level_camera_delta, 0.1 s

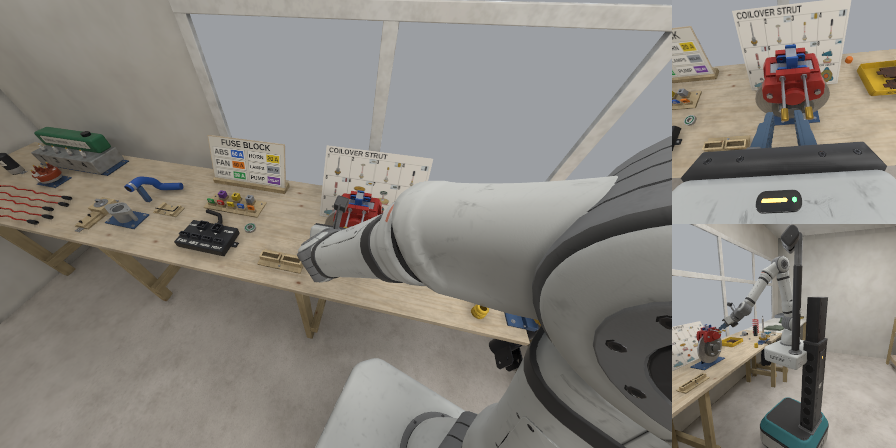R 18 472 410, 18 59 79, 97 0 -23, 28. Base. Head 31 48. Camera 765, 0 74 67, 100 0 0

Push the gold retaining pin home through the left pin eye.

R503514509502500499500 B500500500
